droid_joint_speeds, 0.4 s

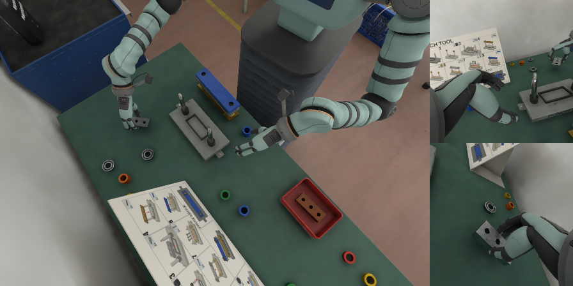R joints 40 34 -27 67 73 -65 1, 593 -239 870, 0 0 -100, 85 53 0, 28, tips 13 19 105, 20 59 105, 4 59 105. L joints 10 23 -13 123 55 -81 63, 434 120 966, 7 -56 -82, -100 1 -9, 60, tips 13 -3 104, 20 -75 105, 5 -75 106. Torso joints 327. Base. Camera 652 231 1560, -24 -27 -93, -66 75 -5

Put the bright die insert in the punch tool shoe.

[0.08, -0.19, -0.15, 0.54, -0.58, -0.45, 1.32, 0.84, 0.000, 0.000, 0.000, 0.000, 0.000, 0.000, 0.000, 0.000, 0.000, 0.00, 0.00, 0.00, 0.00, 0.00, 0.00, 0.00, 0.25, 0.000, 0.000, 0.000, 0.000, 0.000, 0.000, 0.000, 0.000, 0.000, 0.000, 0.000, 0.000, 0.000]
